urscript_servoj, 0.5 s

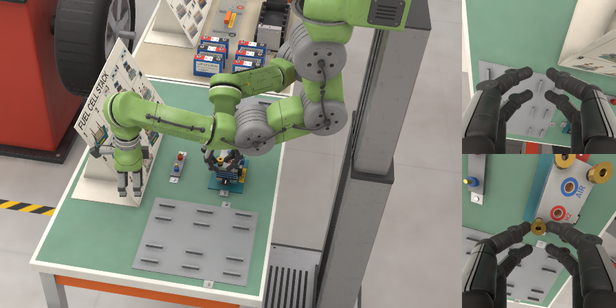R joints -57 -22 61 68 128 137 -15, 285 117 92, 0 0 -100, -94 -35 0, 18, tips 18 -17 147, 18 17 147, -18 17 147, -18 -17 146. L joints 12 -13 67 54 126 139 -144, 491 289 128, -1 0 -100, 21 -98 0, 17, tips 18 17 147, 18 -16 147, -18 -16 147, -18 16 147. Torso joints 829. Base. Camera 117 1385 1296, 8 -73 -67, -99 -16 5
servoj([-0.9953, -0.3791, 1.0660, 1.1841, 2.2399, 2.3868, -0.2617]) # right
rq_move(219) # right
set_thumb([0.018, -0.017, 0.147]) # right
set_index([0.018, 0.017, 0.147]) # right
set_middle([-0.018, 0.017, 0.147]) # right
set_ring([-0.018, -0.017, 0.146]) # right
servoj([0.2162, -0.2267, 1.1681, 0.9500, 2.2060, 2.4337, -2.5129]) # left
rq_move(221) # left
set_thumb([0.018, 0.017, 0.147]) # left
set_index([0.018, -0.016, 0.147]) # left
set_middle([-0.018, -0.016, 0.147]) # left
set_ring([-0.018, 0.016, 0.147]) # left
set_torso([0.829])
set_base([0.000, 0.000, 0.0000])

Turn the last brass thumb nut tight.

servoj([-0.9967, -0.4075, 1.0937, 1.1735, 2.2673, 2.3560, -0.4029]) # right
rq_move(255) # right
set_thumb([0.018, 0.000, 0.140]) # right
set_index([0.018, -0.006, 0.137]) # right
set_middle([-0.018, -0.005, 0.137]) # right
set_ring([-0.018, 0.004, 0.138]) # right
servoj([0.2162, -0.2204, 1.1475, 0.9664, 2.2053, 2.4347, -2.5136]) # left
set_ring([-0.018, 0.017, 0.147]) # left
set_torso([0.831])
